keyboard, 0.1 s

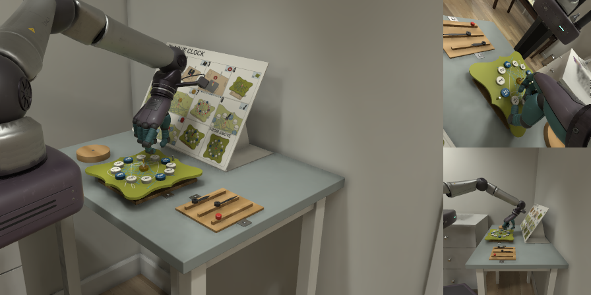R -154 450 1103, 0 100 0, -39 0 -92, 19, tips 17 23 106, 17 71 108, 7 44 74, -10 40 66, -21 40 59. Base. Camera 507, 1 37 93, 100 -2 0

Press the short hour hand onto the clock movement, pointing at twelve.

> d5 r2 s7 q1 x5 thumb 0 -1 -1 index 1 2 -1
